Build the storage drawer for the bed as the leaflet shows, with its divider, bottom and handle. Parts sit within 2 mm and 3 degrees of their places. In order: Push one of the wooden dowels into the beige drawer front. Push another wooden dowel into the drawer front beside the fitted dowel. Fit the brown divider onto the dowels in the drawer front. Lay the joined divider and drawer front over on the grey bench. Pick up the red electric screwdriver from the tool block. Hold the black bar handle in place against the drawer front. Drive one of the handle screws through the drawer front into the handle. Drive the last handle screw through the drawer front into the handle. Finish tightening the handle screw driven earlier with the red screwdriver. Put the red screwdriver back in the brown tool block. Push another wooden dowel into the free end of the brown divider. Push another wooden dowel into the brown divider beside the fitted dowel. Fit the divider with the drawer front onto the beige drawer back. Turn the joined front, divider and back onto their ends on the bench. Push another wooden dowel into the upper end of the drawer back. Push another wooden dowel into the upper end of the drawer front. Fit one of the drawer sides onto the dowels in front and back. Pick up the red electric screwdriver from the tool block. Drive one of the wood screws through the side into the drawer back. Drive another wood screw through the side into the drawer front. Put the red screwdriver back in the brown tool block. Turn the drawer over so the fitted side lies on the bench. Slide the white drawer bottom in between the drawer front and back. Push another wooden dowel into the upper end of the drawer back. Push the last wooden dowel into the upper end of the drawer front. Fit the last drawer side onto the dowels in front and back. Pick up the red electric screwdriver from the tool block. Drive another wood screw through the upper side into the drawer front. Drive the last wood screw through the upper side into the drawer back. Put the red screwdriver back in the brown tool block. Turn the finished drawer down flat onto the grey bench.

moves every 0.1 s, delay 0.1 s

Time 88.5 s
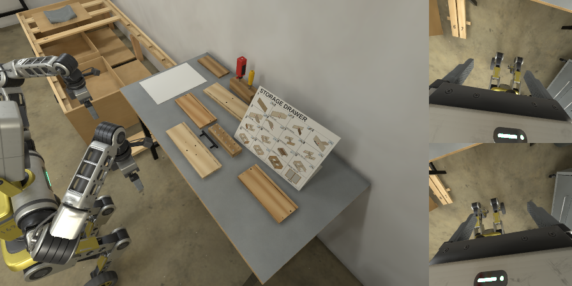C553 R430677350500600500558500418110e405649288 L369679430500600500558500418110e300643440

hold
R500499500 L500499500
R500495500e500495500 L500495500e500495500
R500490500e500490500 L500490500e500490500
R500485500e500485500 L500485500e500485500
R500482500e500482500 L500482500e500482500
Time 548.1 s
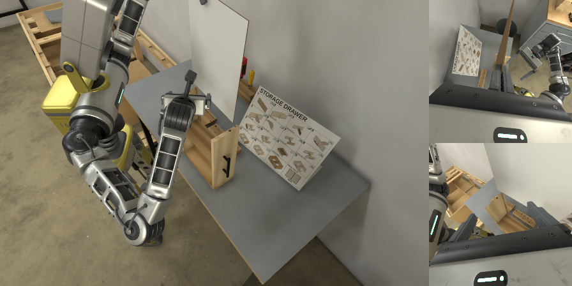C553 R480628395502548588600504495110e454651300 L494570419537578450420500440003e439579483

L496508501
L498508500
L500506498
L502503496499500499500
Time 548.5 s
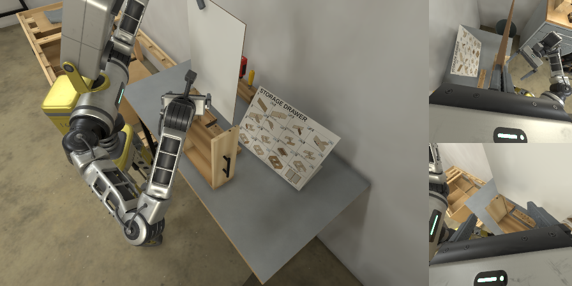C553 R480628395502548588600504495110e454651300 L493573419538577449420500440003e439581487

L502500496
L502500498
L503499499
L504499500
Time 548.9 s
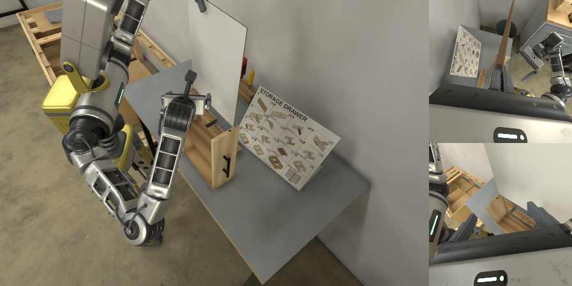C553 R480628395502548588600504495110e454651300 L494574418538577449420500440003e439581486

L504499501
L503499500
L502499498498500498500
hold
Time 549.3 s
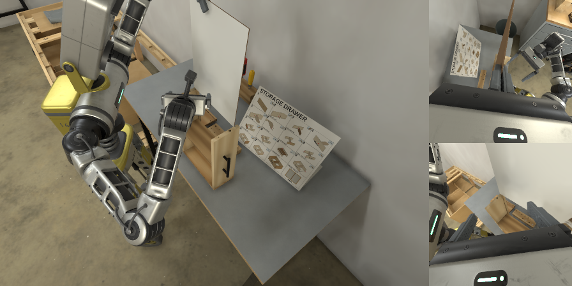C553 R480628395502548588600504495110e454651300 L495574418538577448420500440003e440581486

L500500498
hold
R500500500
hold
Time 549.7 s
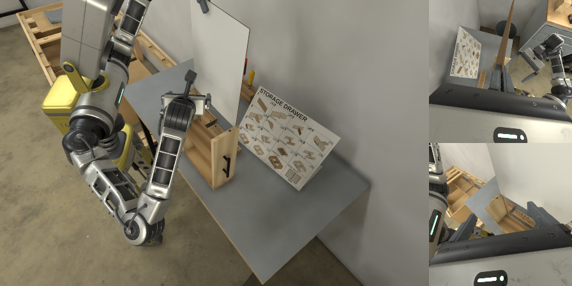C553 R480628395502548588600504495110e454651300 L495574417538577448420500440003e440581486

L500499500
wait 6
L499499500498500499500
hold
L499499500498500499500
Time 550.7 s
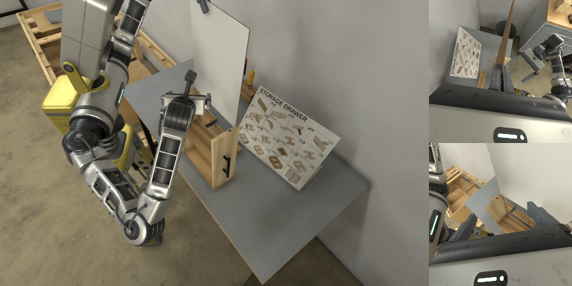C553 R480628395502548588600504495110e454651300 L495574418539576448420500440003e440581487

L500500500498500499500
L500501500
L501502499
L501502499
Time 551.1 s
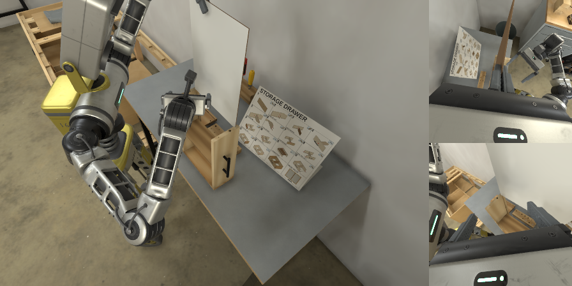C553 R480628395502548588600504495110e454651300 L495574418539576448420500440003e440582488

hold
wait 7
L501502499
L501501499
L501500499
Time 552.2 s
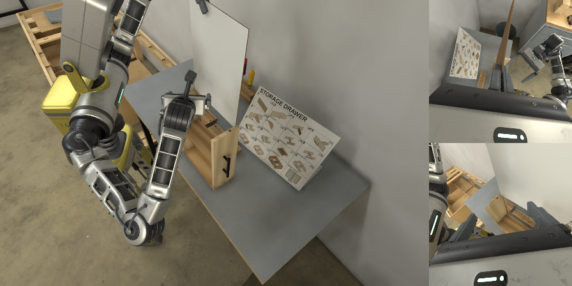C553 R479628395502548588600504495110e454651300 L495575417539576447420500440003e440582488

L501499499
L501498499
L501496499
L501496500
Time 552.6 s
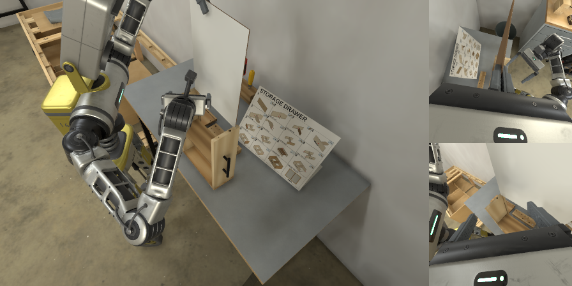C553 R480628395502548588600504495110e454651300 L495574417539576448420500440003e440582487

hold
L500499501498500499500
L499500501e496498505
L499501500498500498500
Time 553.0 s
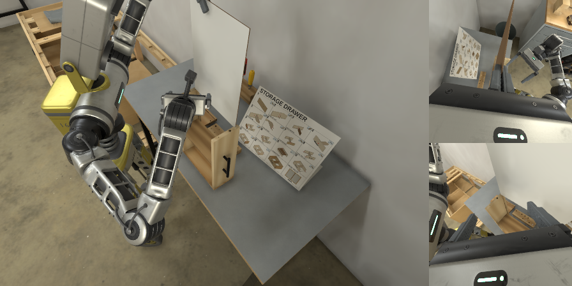C553 R480628395502548588600504495110e454651300 L495574418539576447420499440003e439581487

L499501499
L500501499
L501502499
hold
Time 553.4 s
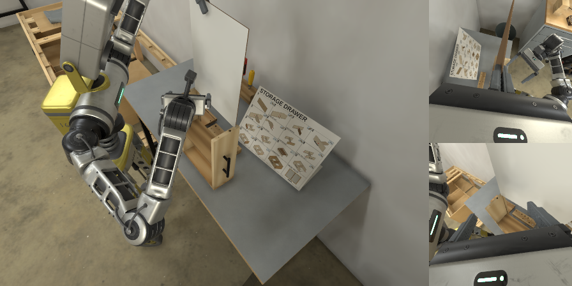C553 R480628395502548588600504495110e454651300 L495574418540575447420500440003e439581488

hold
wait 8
L501500500
L502499499
L502498499
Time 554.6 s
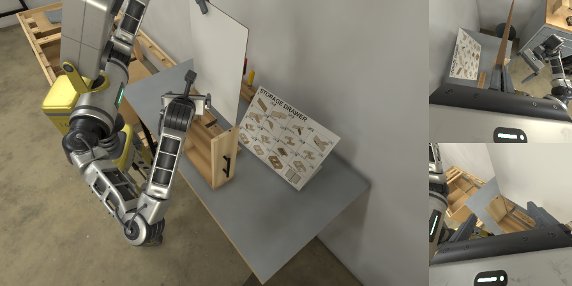C553 R480628395502548588600504495110e454651300 L495575417540575447420500440003e439581488

L501496499
hold
hold
L499499500498500499500
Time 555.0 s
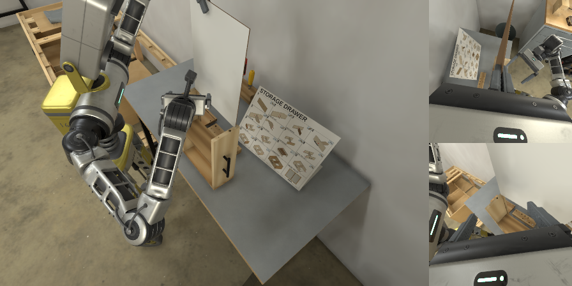C553 R480628395502548588600504495110e454651300 L495574417539575447420500440003e439581487

L499500501
hold
L500501500498500499500
L500502499
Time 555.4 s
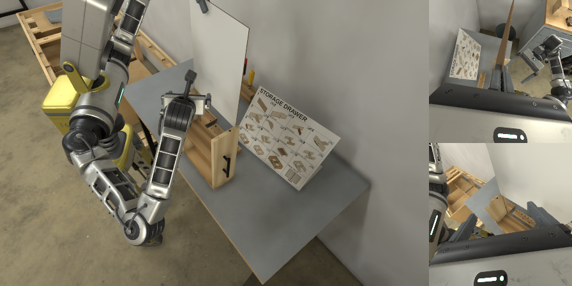C553 R480628395502548588600504495110e454651300 L495574418540574446420500440003e439582489

L501502499
L501502499
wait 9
L501500499
L502499499499501499500
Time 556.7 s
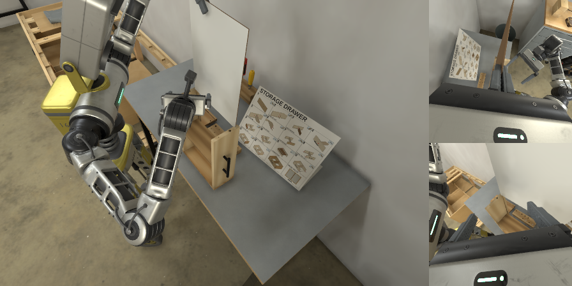C553 R479628395502548588600504495110e454651300 L495574417540574446420500440003e439582489

L502498499
L501496500
hold
L500497500
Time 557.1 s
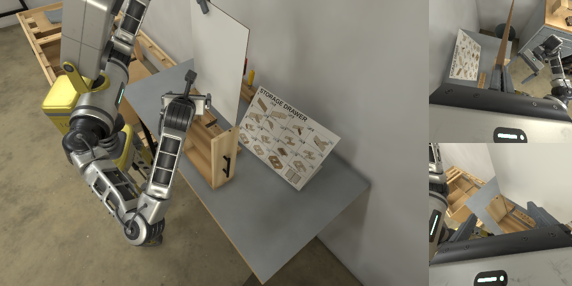C553 R480628395502548588600504495110e454651300 L495574417540574446419500441003e439582488

L500499500498500499500
L500500500
L500501500
L500502500
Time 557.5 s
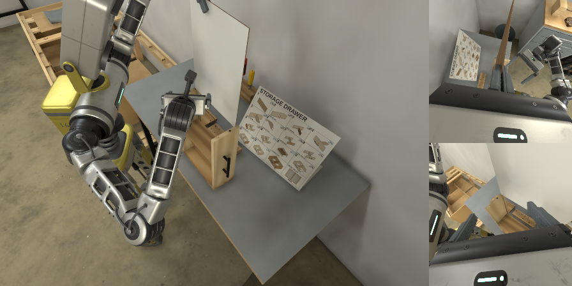C553 R480628395502548588600504495110e454651300 L495574418540574446419500441003e439582489

L500502500
L500501499
L500501499
hold
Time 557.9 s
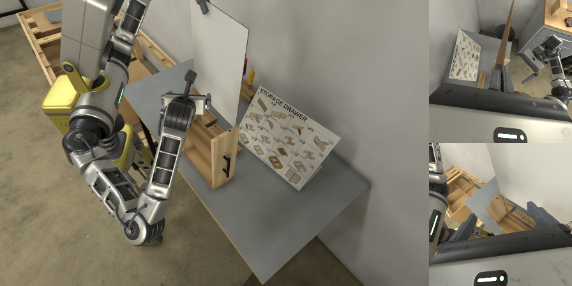C553 R480628395502548588600504495110e454651300 L495575418540574445419500441003e439582490

hold
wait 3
L501499499
hold
hold
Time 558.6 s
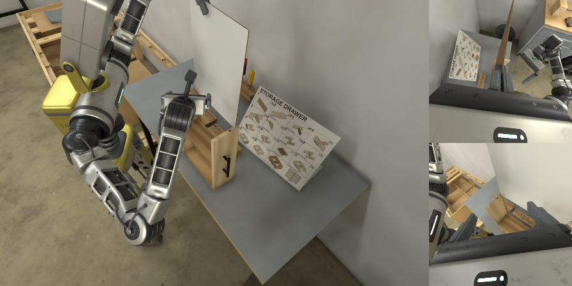C553 R480628395502548588600504495110e454651300 L495575418540574445419500441003e439582490

hold
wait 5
R499501492503502501500 L500501500
R499504482506504504500 L499503501498500499500
R498507466510506506500 L497506502498501498500
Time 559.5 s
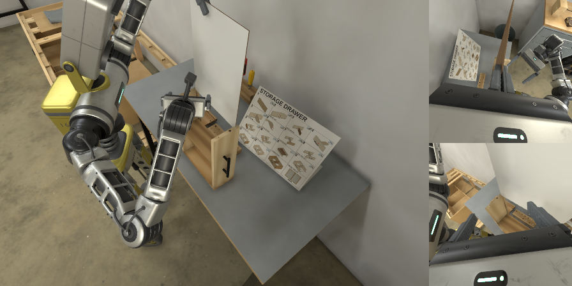C553 R479629392504545589600506493110e450653297 L495576418540573445420500441003e439583491

R497510454512509507500 L496509503497501498500
R497511451510510506500 L496514502
R497511454506510505500 L497519502498500499500
R498510461502508503500e439468478 L498525502e497508517
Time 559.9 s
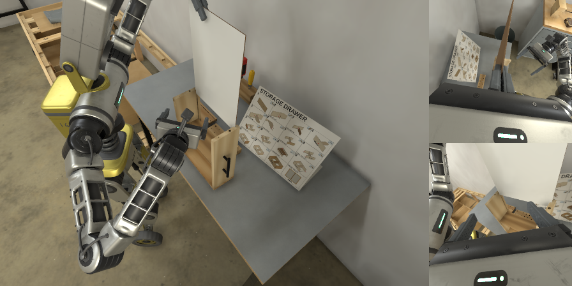C553 R478633372513532594597517480110e423653282 L494582419542571444419500441003e439586498

R498509470499505501500e447452486 L499529501
R498509473497503500500 L499533501
R498511467496502499500 L500537501500501501500
R497513458494500498500 L500539501
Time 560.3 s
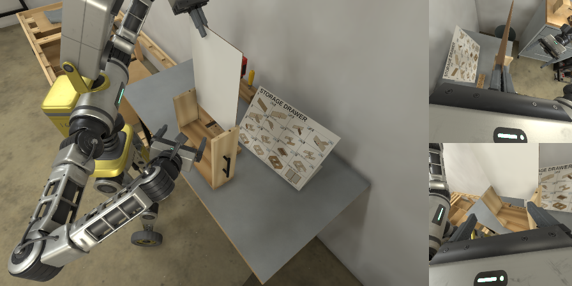C553 R477637359519535592595517474110e402630279 L494596419542570443419500441003e438591505

R495514448491497497500 L499540500e500511512
R493517444490492496500 L499540499
R492517444491487494500 L499539500
R492516452493485495500 L500540500
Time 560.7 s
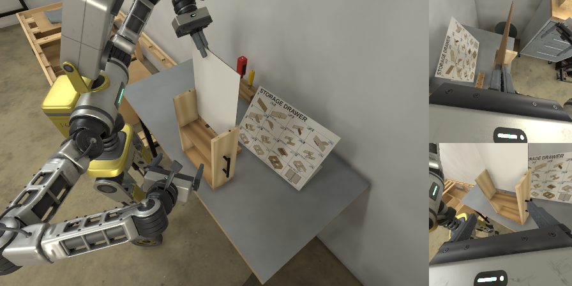C553 R475643336513545588598507482110e397624280 L493613419542571443419500441003e438597511

R494512466496487497500 L500540500
R496507480498492498500 L499539500e502509506
R498504492499496499500 L499539500
R499501498 L499539500
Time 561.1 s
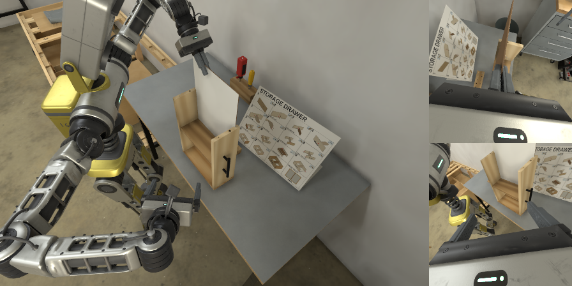C553 R473647326503548588600503495110e400627279 L494630419542571443419500441003e439602515

L499541500
L499541500e505509502
L499540500
L498538500
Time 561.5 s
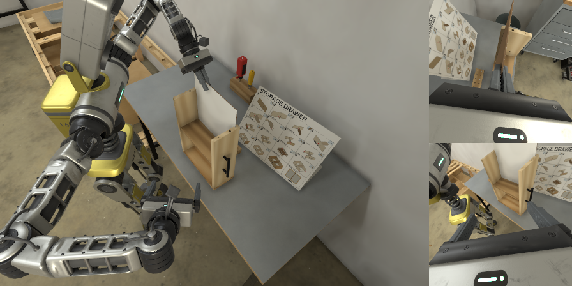C553 R473647326503548587600503495110e400627279 L494648419542571443419500441003e441606516

L499535500
L499528499
L499520499
L499514499
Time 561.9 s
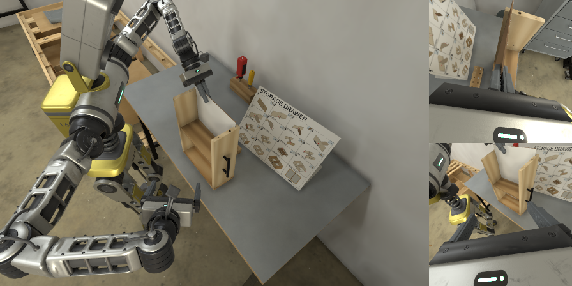C553 R473647326503548587600503495110e400627279 L494659419542571443419500441003e443609517

L499509500
L499507500e500498498
L499504500e500498497
L499503499e501500498
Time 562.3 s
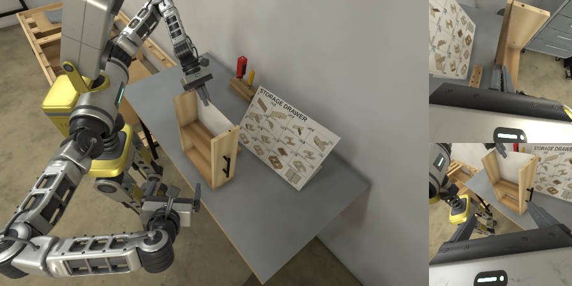C553 R473647326503548587600503495110e400628279 L494663419542571443419500441003e444610516

Le502501499
hold
hold
hold
L499502500
